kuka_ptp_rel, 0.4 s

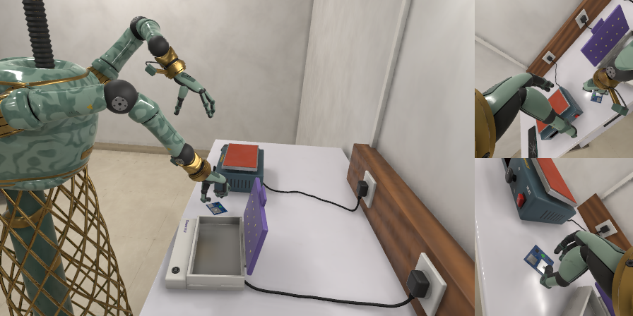R joints 105 -17 18 71 34 4 -52, 481 42 32, 2 1 -100, 83 56 2, 17, tips 14 18 90, 14 60 91, 5 37 62. L joints 147 34 55 117 95 62 -103, 402 110 277, 0 0 -100, -100 0 0, 81, tips 13 10 103, 18 -89 104, 3 -89 105. Torso joints 772. Camera 591 -751 523, -6 91 -40, 100 8 4

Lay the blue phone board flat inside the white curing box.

R: PTP_REL {A1 -6.67, A2 0.50, A3 -0.29, A4 -5.04, A5 -1.98, A6 1.10, A7 -0.88}
R: GRIP(19.6)
L: PTP_REL {A1 -0.02, A2 -0.07, A3 0.02, A4 -0.03, A5 0.01, A6 0.00, A7 0.04}
